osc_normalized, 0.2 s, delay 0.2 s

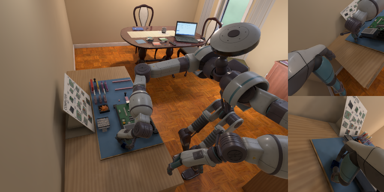R 760 72 23, -1 0 -100, 59 -81 -1, 12, tips 24 34 134, 26 79 136, 9 54 79. L 558 415 236, -1 1 -100, -94 34 1, 119, tips 22 14 152, 30 -130 154, 6 -130 154. Base. Camera 918 674 949, -31 -72 -63, -94 33 9

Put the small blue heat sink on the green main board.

[-0.002, 0.000, 0.117, 0.000, 0.000, 0.000, 1.00, 0.000, 0.000, 0.000, 0.000, 0.000, 0.000, 0.000, 0.000, 0.000, 0.000, 0.000, 0.000, 0.000, 0.000, 0.000, -1.00, 0.000, 0.000, 0.000, 0.000, 0.000, 0.000, 0.000, 0.000, 0.000, 0.000, 0.000, 0.000]
